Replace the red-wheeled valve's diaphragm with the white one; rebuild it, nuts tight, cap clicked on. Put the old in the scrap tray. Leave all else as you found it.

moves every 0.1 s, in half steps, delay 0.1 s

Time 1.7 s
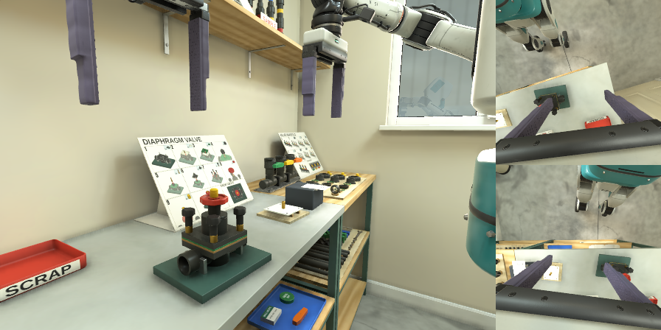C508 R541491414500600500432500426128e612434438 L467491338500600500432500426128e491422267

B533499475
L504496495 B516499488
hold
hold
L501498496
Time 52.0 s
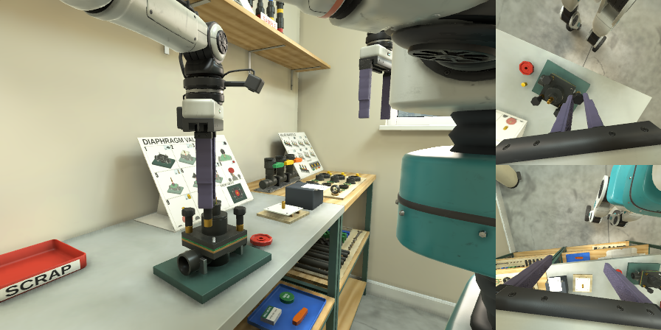C508 R584491436500600500427500432128e654448447 L480531364500600500489500401024e458462294

L491528470500600500500
L495540483499600502500
L498550493499600502500
L500556500499600502500e498516506
L499556502500598500500e497516503
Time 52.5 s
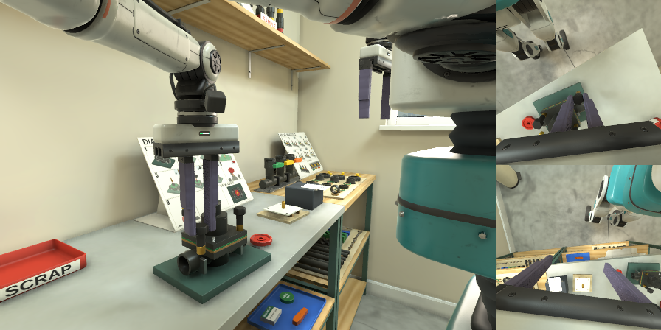C508 R584491436500600500427500432128e654448447 L478542359500600500413500450024e459468286

L499552502502592501500e499516502
L500548500502584501500e498514499
L500536500500562500500
L500524500500538500500
L500518500500518500500
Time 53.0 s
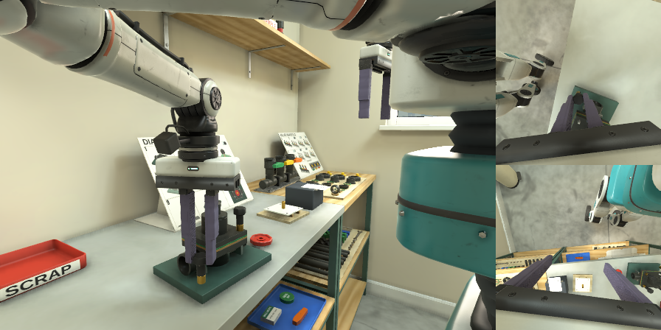C508 R584491436500600500427500432128e654448447 L478554359500600500402500520024e458472288

L500514500500506500500
L500508500
L500504500500500500510
hold
hold
hold
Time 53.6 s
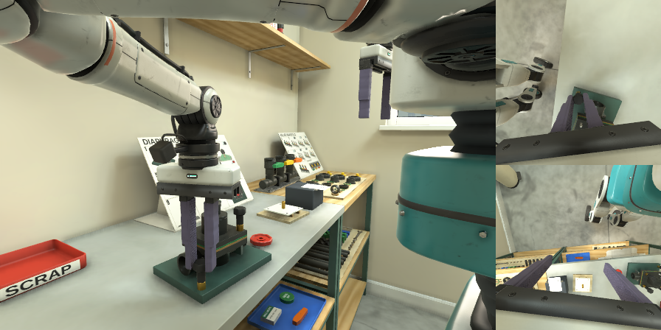C508 R584491436500600500427500432128e654448447 L478556359500600500403500526024e458473288

hold
L500500500
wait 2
L500480500500512500500
L500458500500530500500
L500432500500554500500
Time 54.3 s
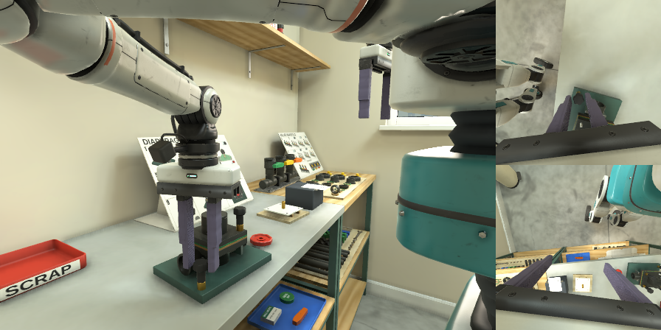C508 R584491436500600500427500432128e654448447 L478555359500600500404500529034e458472288

L502414501500576500500
L501408508500588500500e502462501
L500414516500594500500e502464514
L501428534500596500500e499472533
L501442552500596500500e499476556
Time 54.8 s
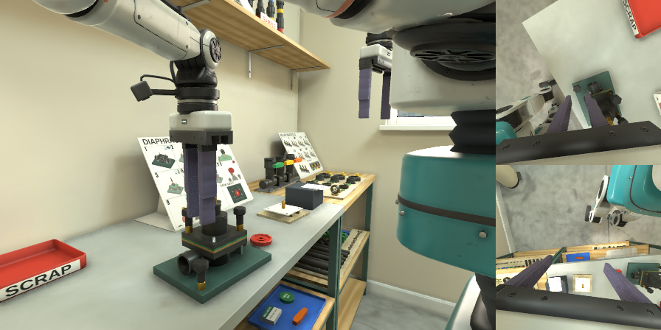C508 R584491436500600500427500432128e654448447 L478533360500600500446500584034e459464288

L503460572499596502500e500482577
L505474586499594502500e504486588
L505482596500594500500e510490596
L502486599502594501500
L504496588502588501500
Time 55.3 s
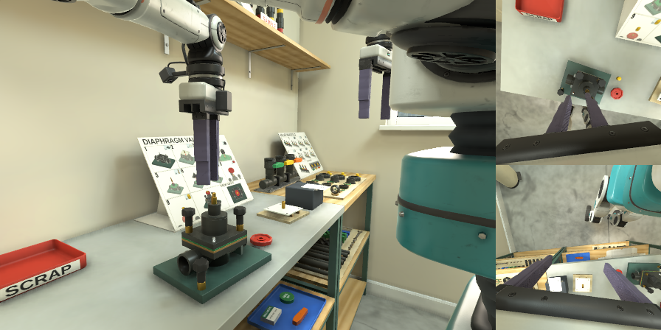C508 R584491436500600500427500432128e654448447 L479523381500600499532501595034e460459309

L503508569503580500500
L501532547503578500500
L500552526502574501500e504524521
L500558510502562501500e499522504
L500550503502550501500
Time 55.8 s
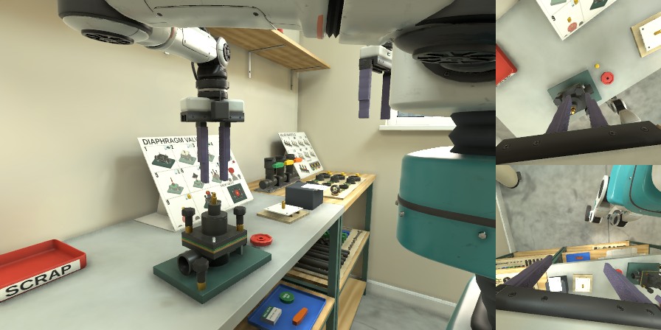C508 R584491436500600500427500432128e654448447 L480528397500600499589500547034e463463324

L498536499502534501500
L500520500501520498500
L500508500
L500502500
hold
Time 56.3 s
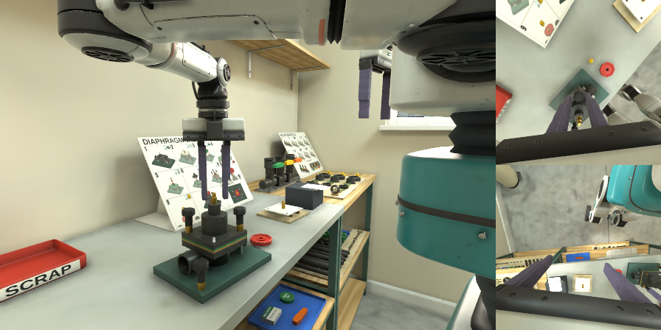C508 R584491436500600500427500432128e654448447 L480536397500600500598500520034e462467324

hold
L500510500
L500520500
L500520500
L500514500500500500481
hold
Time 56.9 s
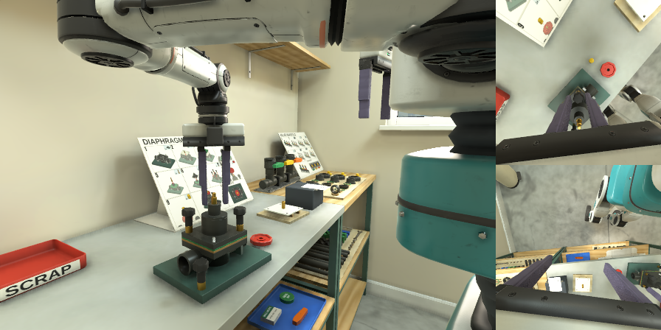C508 R584491436500600500427500432128e654448447 L480540397501600500598499520034e462469324

hold
hold
hold
hold
L500500500500492500500
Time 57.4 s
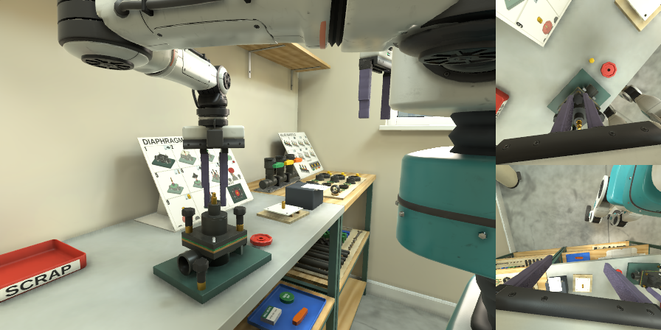C508 R584491436500600500427500432128e654448447 L480540397501600500598499520024e462469324

L500500500500450500500
L499500502500406500500e500494497
L499500502500386500500
L497500500500380500500
L498500499500380500500e500494500
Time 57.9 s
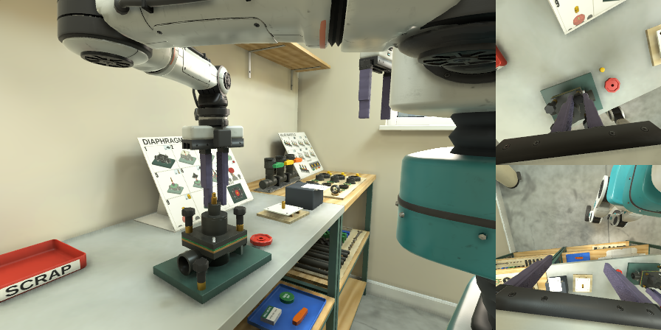C508 R584491436500600500427500432128e654449447 L480540397500600500571500570024e462469324

L498500499500380500500
L498500499500380500500
L498500499498380499500e502496504
L498500499498382499500
L498500499500382500500
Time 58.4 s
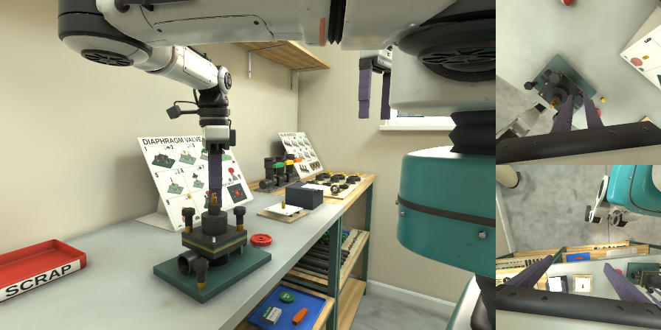C508 R584491436500600500427500432128e654448447 L480540398500600500467500595024e462468324

L498500499500380500500e500494500
L498500499500380500500
L500500497498380499500
L500500497498380499500e502492501
L500500497501382498500
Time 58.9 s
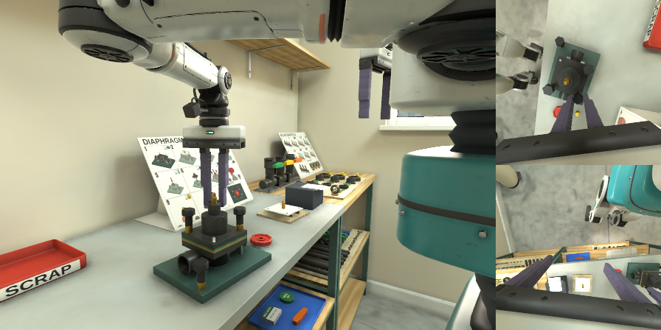C508 R584491436500600500427500432128e654448447 L480540398500600500401500512024e463467324

L500500497501382498500
L500500497500380497500
L501500498500380497500e500496500
L501500498498380499500
L501500498501380498500e500492497
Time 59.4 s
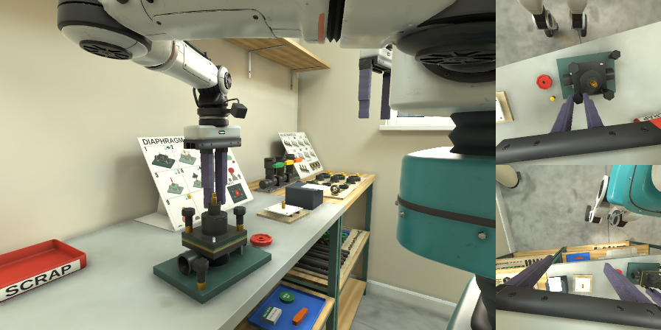C508 R584491436500600500427500432128e654448447 L479540398500600500446500416024e463466324

L501500498501380498500
L501500498501382498500
L501500498501382498500e500494497
L501500498501390498510
L500500500500432500508
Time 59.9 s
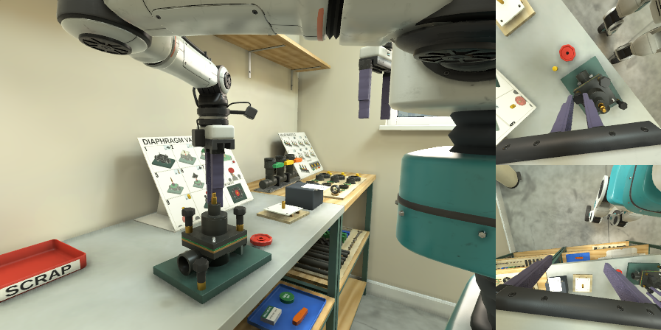C508 R584491436500600500427500432128e654448447 L479540397500600500552500414024e463465325

L500500500500484500500
L500500500500546500500
L500500500500594500500e500500500
L500500500500616500500
L502498501500620500500
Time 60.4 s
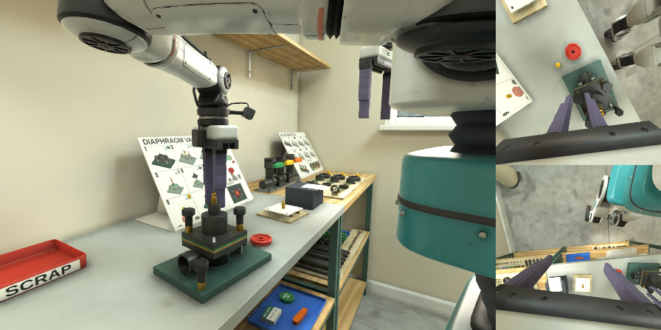C508 R584491436500600500427500432128e654448447 L479540397500600500547500412032e463465325

L500500500500618500500e500502500
L500500500500618500500
L500500500500618500500
L500500500500618500500e500504503
L500500500500620500500
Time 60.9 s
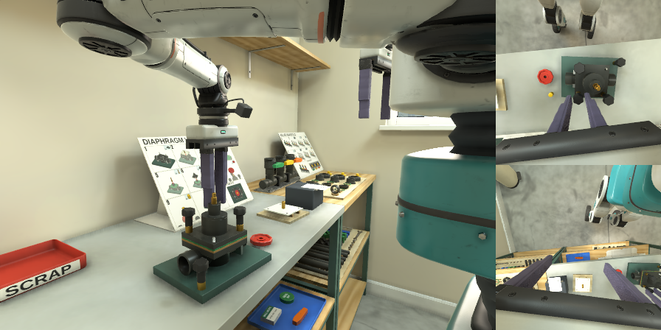C508 R584491436500600500427500432128e654448447 L480540397500600500442500419032e463466324

L500500500500620500500
L500502500500618500500e500500500
L500500500502618501500
L500498500502618501500
L500500500499618502500
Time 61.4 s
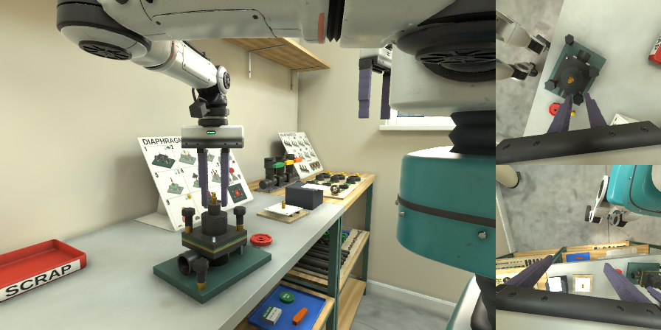C508 R584491436500600500427500432128e654448447 L480540397500600500401500517032e462467324

L499500502499620502500e502500504
L500502500500620500500
L500500500500618500500
L500500500500618500500e500498500
L500502500500618500500
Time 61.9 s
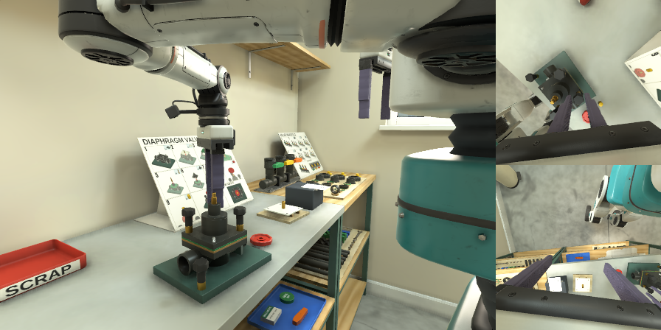C508 R584491436500600500427500432128e654449447 L480540397500600500472500596032e463468324

L500500500502618501500
L500500500500620500500
L500500500500620500500e500502500
L500500500500618500500
L500500500500610500484
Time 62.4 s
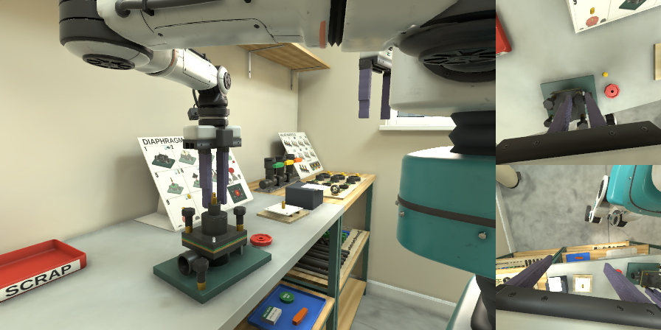C508 R584491436500600500427500432128e654448447 L480540397500600500574500567032e462469324

L500500500500570500500
L500500500500528500500
hold
hold
hold
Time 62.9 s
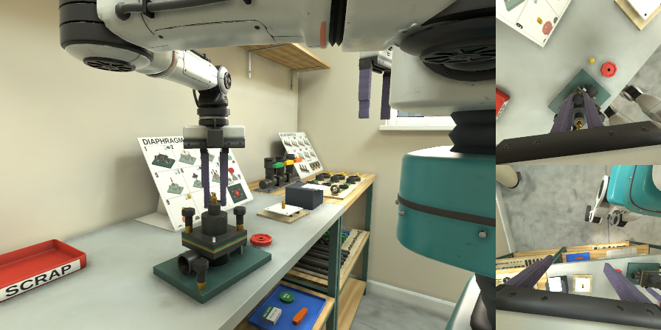C508 R584491436500600500427500432128e654448447 L480540397500600500598500519024e462470324

hold
hold
L500500500500450500500e500492497
L500500500500400500500
L500500500500382500500
L500500500500382500500e500492497
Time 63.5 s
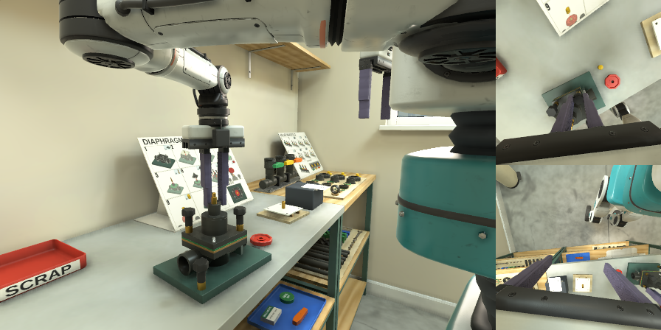C508 R584491436500600500427500432128e654448447 L480540397500600500578500562024e462469324

L498500499500380500500
L498500499500380500500
L498500499500380500500
L500500500500380500500e500494497
L500500500500380500500
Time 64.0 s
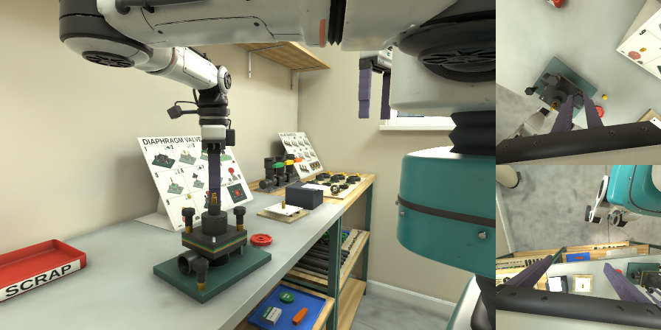C508 R584491436500600500427500432128e654448447 L480540397500600500478500598024e462469324

L498500499500382500500
L498500499500382500500e500492497
L498500499500380500500
L498500499500380500500
L498500499500380500500
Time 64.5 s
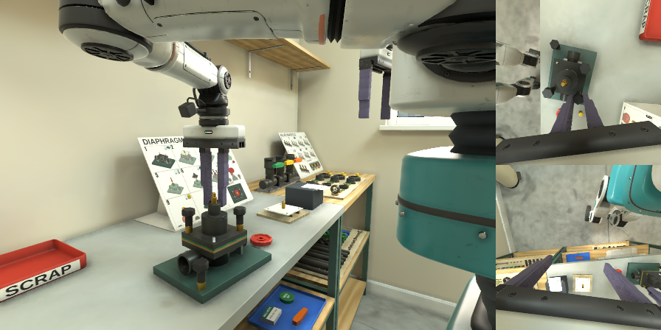C508 R584491436500600500427500432128e654448447 L480540397500600500403500523024e463467325

L498500499500380500500e500494497
L498500499500382500500
L498500499500382500500
L500500500500380500500e500492497
L500500500500380500500
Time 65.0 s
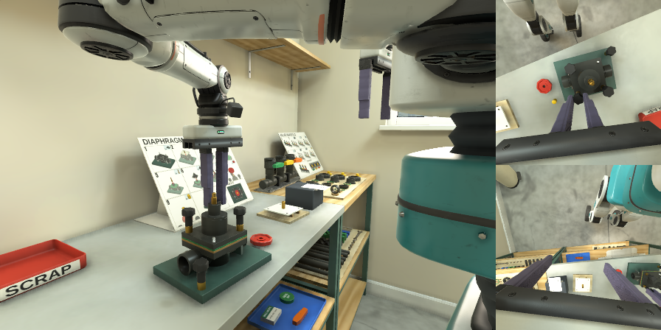C508 R584491436500600500427500432128e654448447 L480540397500600500437500423024e463467325

L500500500500380500500
L500500500500380500500e500496497
L500500500500382500500
L500500500500382500500e502490501
L500500500500388500510
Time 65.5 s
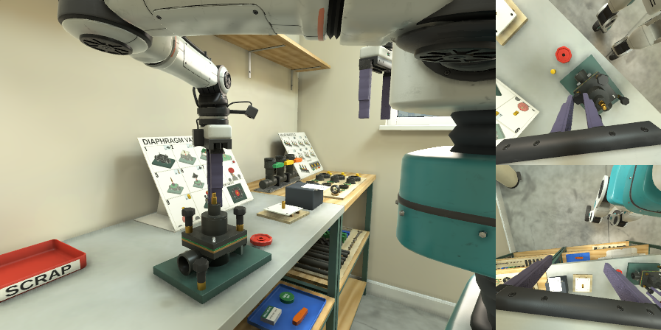C508 R584491436500600500427500432128e654448447 L480540397500600500542500409024e463465325

L500500500500430500508
L500500500500486500500
L500500500500548500500
L500500500500594500500e500502500
L500500500500614500500
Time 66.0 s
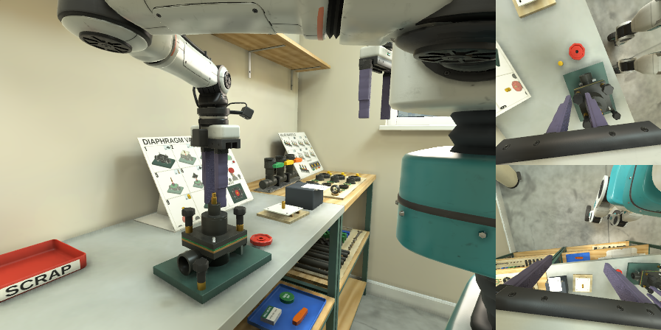C508 R584491436500600500427500432128e654448447 L480540397500600500556500417032e463465325

L500500500500618500500
L498500499500620500500e500500500
L500500500500620500500
L500500500500618500500
L500500500500618500500
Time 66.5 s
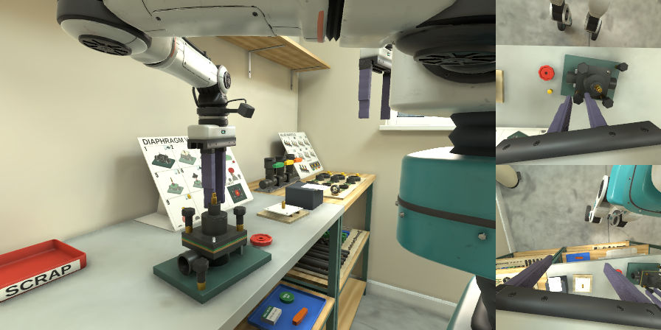C508 R584491436500600500427500432128e654448447 L480540397500600500451500413032e463465324

L500500500500618500500e500500500
L500500500500618500500
L500500500502620501500
L500502500502620501500e498504496
L500500500499618502500
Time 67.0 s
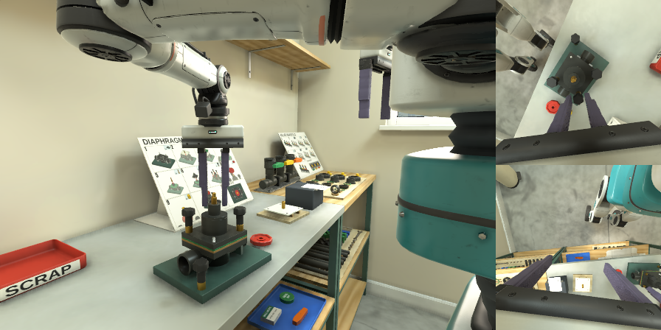C508 R584491436500600500427500432128e654448447 L480540397500600500400500506032e462467324

L500498500499618502500
L500500500500618500500e500500500
L500502500500618500500
L500500500500620500500
L502500501500620500500
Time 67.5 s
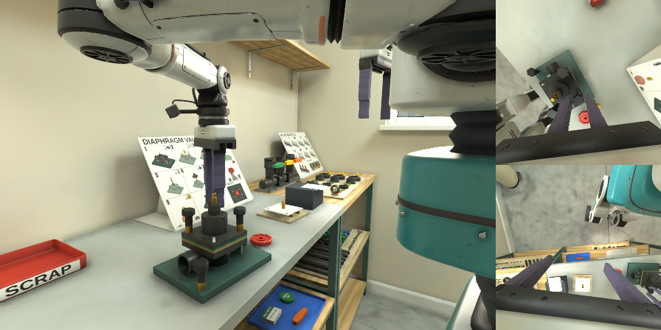C508 R584491436500600500427500432128e654448447 L480540397500600500461500592032e462468324

L500500500502618501500e500498500
L500500500502618501500
L500500500500618500500
L500502500500618500500e500500500
L500500500500620500500
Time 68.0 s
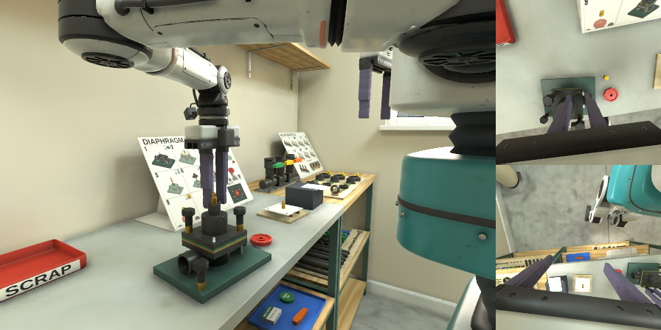C508 R584491436500600500427500432128e654448447 L480540397500600500565500576032e462469324

L500498500500612500484
L500500500500570500500
L500500500500526500500
hold
L500500500
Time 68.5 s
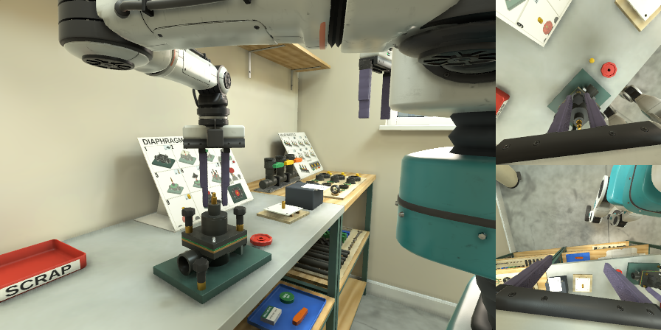C508 R584491436500600500427500432128e654448447 L480540397500600500598500520025e462469324

L500500500500500500500
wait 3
L500500500500450500500
L500500500500400500500e500496500
L500500500500382500500
L500500500500382500500e500496500
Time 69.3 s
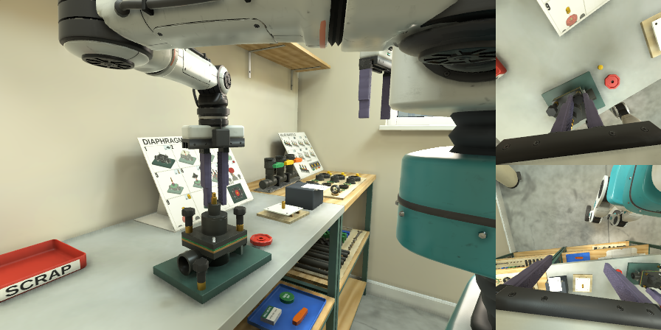C508 R584491436500600500427500432128e654448447 L480540397500600500578500562024e462469324

L498500499500380500500
L498500499500380500500e500494497
L498500499500380500500
L498500499500382500500
L498500499500382500500e500496500
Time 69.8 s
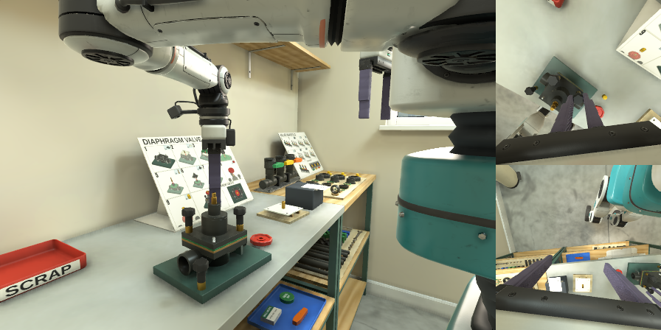C508 R584491437500600500427500432128e654449447 L480540397500600500478500598024e462468324

L498500499500380500500
L498500499500380500500e500492497
L498500499500380500500
L498500499500380500500
L498500499501380498500e500494500
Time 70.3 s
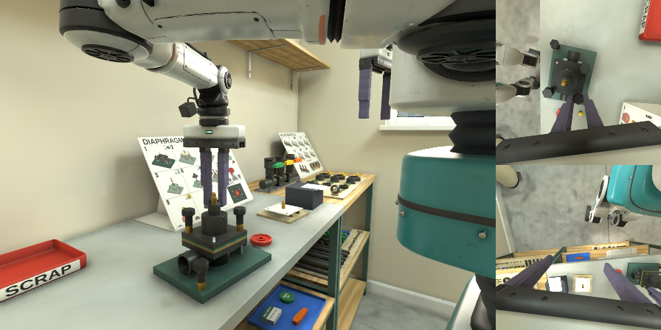C508 R584491436500600500427500432128e654448447 L480540398500600500403500523024e463467325

L500500497501380498500
L500500497500382500500
L500500497500382500500e500494497
L500500497500380500500
L501500498500380497500
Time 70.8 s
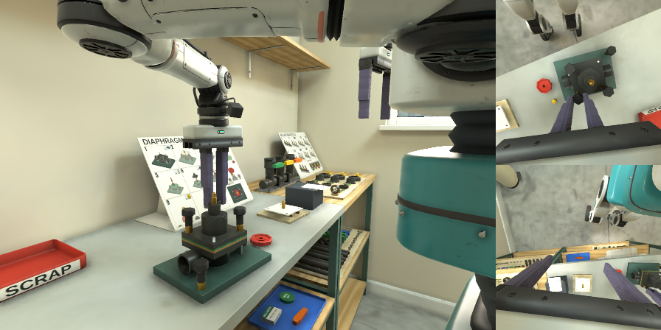C508 R584491437500600500427500432128e654448447 L480540397499600500437500423024e463466324

L501500498501380498500e500494497
L501500498501380498500
L501500498501382498500
L500500500501382498500e500494497
L500500500501388498510
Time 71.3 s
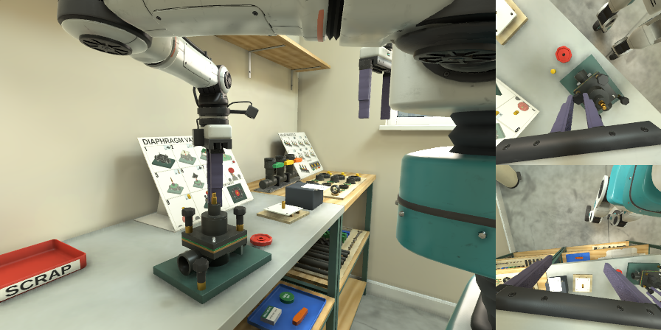C508 R584491436500600500427500432128e654448447 L480540397500600500542500409024e463465325

L500500500500430500508
L500500500500486500500
L500500500501548498500
L500500500500594500500e500500500
L500500500500614500500
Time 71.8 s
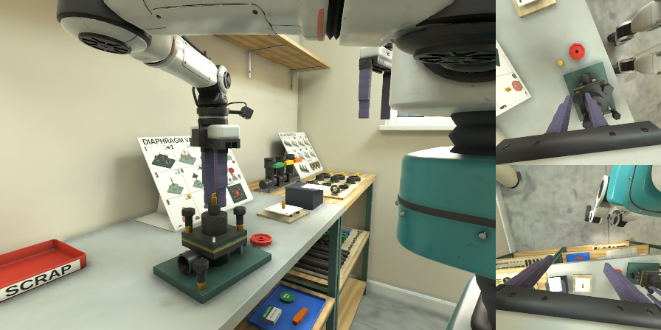C508 R584491436500600500427500432128e654448447 L479540397500600500556500417032e463465324

L502500501500618500500
L500500500500620500500e500500500
L500500500500620500500
L500500500500618500500
L500500500500618500500
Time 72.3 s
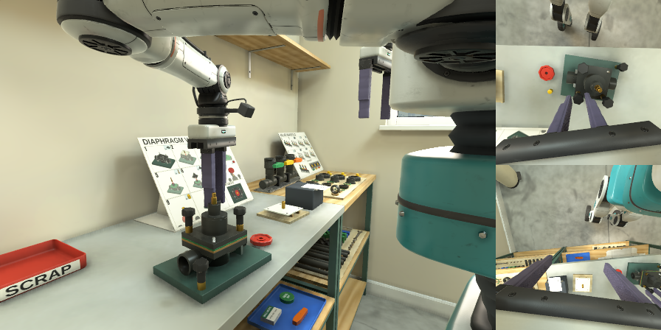C508 R584491436500600500427500432128e654448447 L480540397500600500451500413032e463465324

L500500500502618501500e500500500
L500500500502618501500
L500500500500620500500
L500500500499620502500e500504503
L500500500499618502500
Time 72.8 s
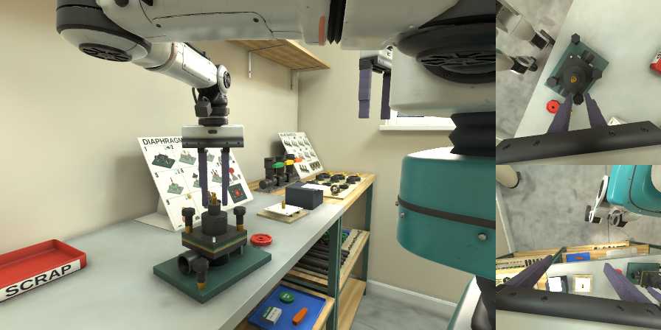C508 R584491436500600500427500432128e654449447 L480540397500600500400500506032e462467324

L500500500500618500500
L500502500500618500500e500502500
L500500500502618501500
L500500500502620501500
L500500500500620500500e500502500
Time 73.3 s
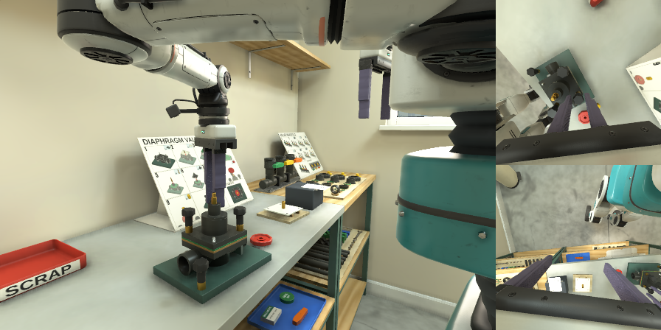C508 R584491436500600500427500432128e654448447 L480540397500600500461500592032e462468324

L500500500500618500500
L500500500500618500500
L500500500500618500500e500502500
L499500502502618501500
L500500500502620501500
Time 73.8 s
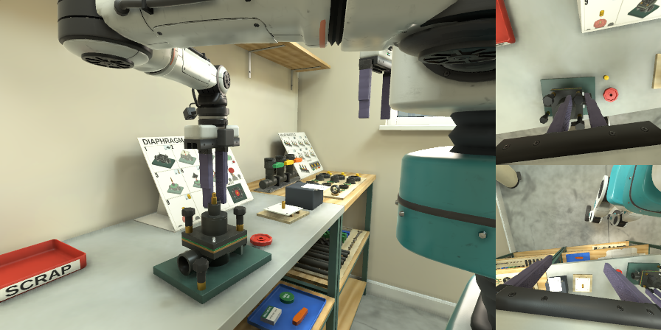C508 R584491436500600500427500432128e654448447 L480540397500600500565500576032e462469324

L500500500500612500483e500500500
L500500500500570500500
L500500500500526500500
hold
hold
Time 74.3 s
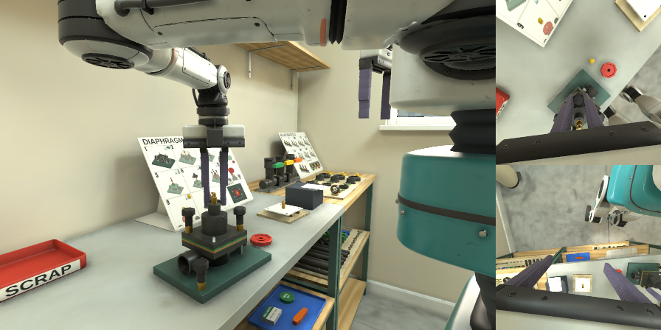C508 R584491436500600500427500432128e654448447 L480540397500600500598500520025e462469324

hold
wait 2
L498500499500450500500
L498500499500400500500e500498500
L500500500500384500500
L500500500500382500500e502494504
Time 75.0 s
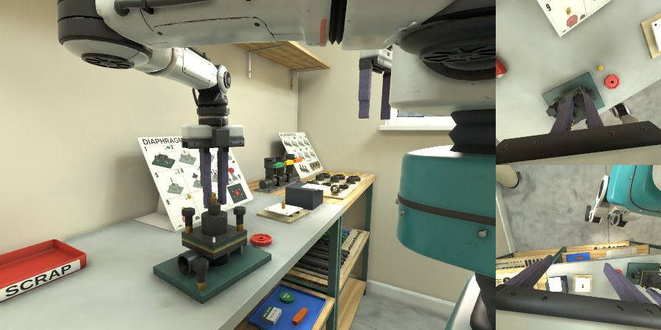C508 R584491436500600500427500432128e655448447 L480540397500600500578500563025e462469324

L500500500498380499500
L500500500500380500500
L500500500500382500500e500496500
L500500500501382498500
L500500500500380500500e500494497
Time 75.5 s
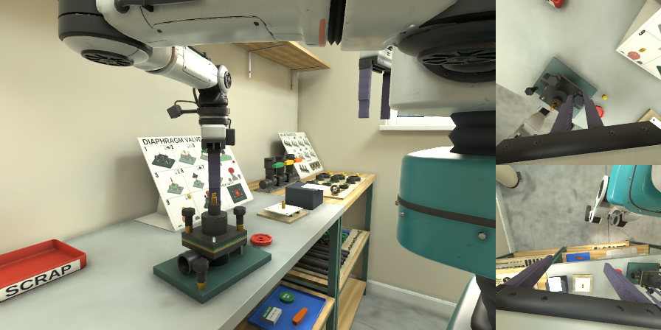C508 R584491436500600500427500432128e654448447 L480540397500600500478500598025e462468324

L500500500501380498500
L500500500501380498500e500492497
L500500500500380500500
L500500500500380500500
L500500500501382498500
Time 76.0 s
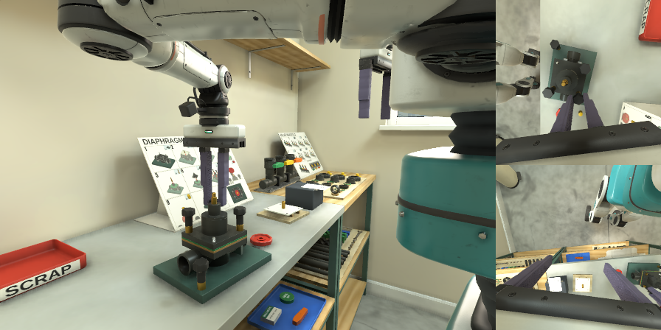C508 R584491436500600500427500432128e654448447 L480540397500600500403500523025e463467324

L500500500501382498500e500492497
L500500500501380498500
L500500500501380498500
L500500500501380498500
L500500500501380498500e500496500
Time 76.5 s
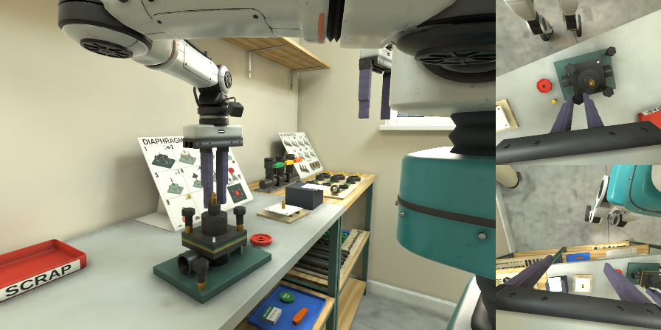C508 R584491436500600500427500432128e654448447 L480540397500600500437499422025e463466325

L500500500501380498500
L498500499501382498500e500492497
L498500499501382498500
L498500499500380500500
L498500499500388500510e500494497
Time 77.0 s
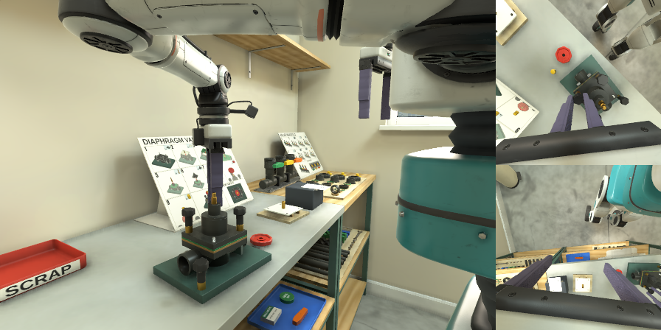C508 R584491436500600500427500432128e654448447 L480540397500600499542499409025e463465325

L498500499502432501508
L498500499502486501500
L498500499500546500500
L498500499500594500500
L500500500502616501500e498504496
